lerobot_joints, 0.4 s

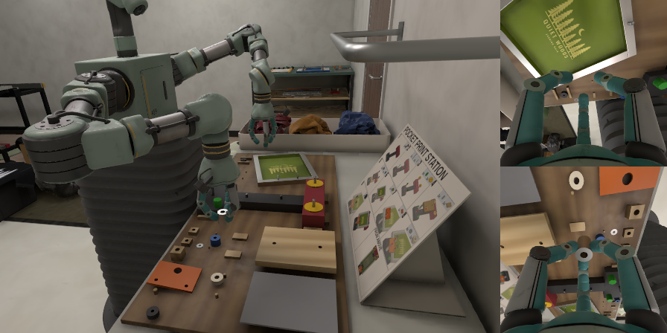R joints 79 66 -81 121 -131 111 54, 405 -333 131, 0 0 -100, -81 59 0, 19, tips 0 -18 146, 16 9 146, -14 7 146. L joints 114 36 -126 122 -104 73 -13, 416 177 140, 0 0 -100, 34 -94 0, 39, tips 0 27 147, 24 -14 146, -24 -14 146. Torso joints 329. Base. Camera 623 -947 521, -21 90 -39, 98 21 -6
{"right_j1.pos": 79.3, "right_j2.pos": 66.3, "right_j3.pos": -81.2, "right_j4.pos": 120.6, "right_j5.pos": -130.8, "right_j6.pos": 111.0, "right_j7.pos": 53.9, "right_grip.pos": 13, "right_thumb_x.pos": 0.0, "right_thumb_y.pos": -17.9, "right_thumb_z.pos": 146.3, "right_index_x.pos": 16.5, "right_index_y.pos": 9.1, "right_index_z.pos": 146.3, "right_middle_x.pos": -14.0, "right_middle_y.pos": 7.4, "right_middle_z.pos": 146.2, "left_j1.pos": 114.3, "left_j2.pos": 36.4, "left_j3.pos": -126.1, "left_j4.pos": 121.7, "left_j5.pos": -104.0, "left_j6.pos": 73.4, "left_j7.pos": -12.9, "left_grip.pos": 27, "left_thumb_x.pos": 0.0, "left_thumb_y.pos": 27.0, "left_thumb_z.pos": 146.6, "left_index_x.pos": 23.7, "left_index_y.pos": -13.7, "left_index_z.pos": 146.2, "left_middle_x.pos": -23.9, "left_middle_y.pos": -13.7, "left_middle_z.pos": 146.5, "t1.pos": 329.1, "forward.pos": 0.0, "left.pos": 0.0, "turn_left.pos": 0.0}

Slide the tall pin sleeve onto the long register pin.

{"right_j1.pos": 81.1, "right_j2.pos": 49.2, "right_j3.pos": -78.5, "right_j4.pos": 134.1, "right_j5.pos": -132.3, "right_j6.pos": 120.3, "right_j7.pos": 79.2, "right_grip.pos": 3, "right_thumb_x.pos": 0.0, "right_thumb_y.pos": -7.3, "right_thumb_z.pos": 141.3, "right_index_x.pos": 3.0, "right_index_y.pos": 1.4, "right_index_z.pos": 138.9, "right_middle_x.pos": -0.9, "right_middle_y.pos": 0.1, "right_middle_z.pos": 138.9, "left_j1.pos": 114.4, "left_j2.pos": 36.4, "left_j3.pos": -126.0, "left_j4.pos": 121.8, "left_j5.pos": -103.9, "left_j6.pos": 73.5, "left_j7.pos": -12.9, "left_grip.pos": 27, "left_thumb_x.pos": 0.0, "left_thumb_y.pos": 26.7, "left_thumb_z.pos": 146.6, "left_index_x.pos": 23.8, "left_index_y.pos": -13.7, "left_index_z.pos": 146.1, "left_middle_x.pos": -23.9, "left_middle_y.pos": -13.8, "left_middle_z.pos": 146.4, "t1.pos": 328.1, "forward.pos": 0.0, "left.pos": 0.0, "turn_left.pos": 0.0}
